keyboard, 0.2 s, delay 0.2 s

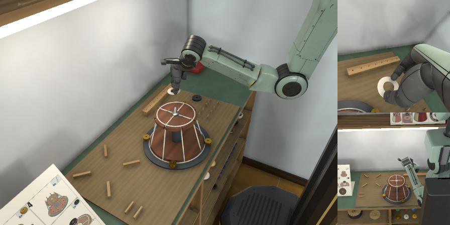R -5 595 895, -15 99 -3, -13 1 99, 16, tips 20 31 149, 20 80 150, 9 53 79, -14 50 70. Base. Camera 779, -3 63 77, 100 5 0

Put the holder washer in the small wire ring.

> d1 r20 s40 q1 x14
